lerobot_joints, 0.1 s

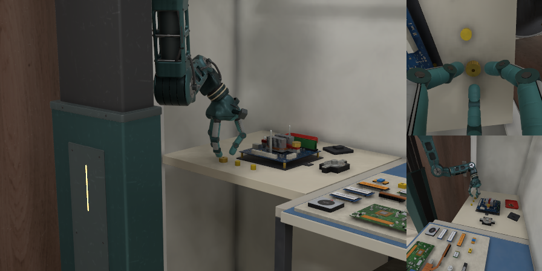R joints -29 0 99 -38 -87 -109, 392 98 34, -1 0 -100, -72 70 0, 34, tips 0 -25 153, 22 13 152, -22 12 153. Torso joints 768. Base. Camera -990 -1037 496, 73 64 -23, 66 -75 -1
{"j1.pos": -29.3, "j2.pos": 0.5, "j3.pos": 98.5, "j4.pos": -37.9, "j5.pos": -86.8, "j6.pos": -108.8, "grip.pos": 23, "thumb_x.pos": 0.0, "thumb_y.pos": -25.4, "thumb_z.pos": 152.5, "index_x.pos": 21.9, "index_y.pos": 12.7, "index_z.pos": 152.3, "middle_x.pos": -21.6, "middle_y.pos": 12.5, "middle_z.pos": 152.7, "t1.pos": 767.8, "forward.pos": 0.0, "left.pos": 0.0, "turn_left.pos": 0.0}

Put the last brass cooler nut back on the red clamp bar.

{"j1.pos": -29.5, "j2.pos": 0.2, "j3.pos": 98.7, "j4.pos": -38.2, "j5.pos": -86.4, "j6.pos": -108.2, "grip.pos": 23, "thumb_x.pos": 0.0, "thumb_y.pos": -25.5, "thumb_z.pos": 152.5, "index_x.pos": 22.1, "index_y.pos": 12.5, "index_z.pos": 153.0, "middle_x.pos": -22.0, "middle_y.pos": 12.4, "middle_z.pos": 152.9, "t1.pos": 767.9, "forward.pos": 0.0, "left.pos": 0.0, "turn_left.pos": 0.0}
